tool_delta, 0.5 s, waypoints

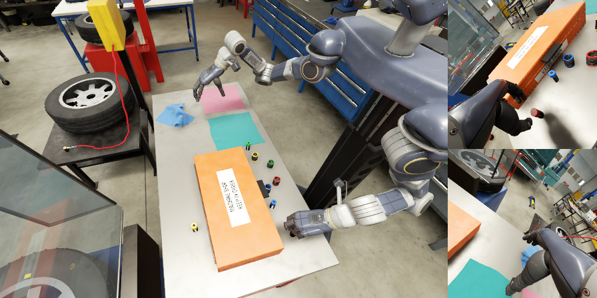R -65 545 750, 0 100 0, -97 0 -26, 96, tips 15 -12 123, 21 106 124, 4 106 125, -13 107 122, -28 104 102. L 254 722 238, -1 100 0, 100 1 -9, 40, tips 15 -19 124, 24 -74 125, 7 -75 125, -10 -40 66, -21 -39 60. Base. Camera 817, -1 77 63, 100 1 0

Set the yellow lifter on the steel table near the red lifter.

R499501501 L496431451499500511499t500500500i500501500m500501500r500500499l500500500 B500500500
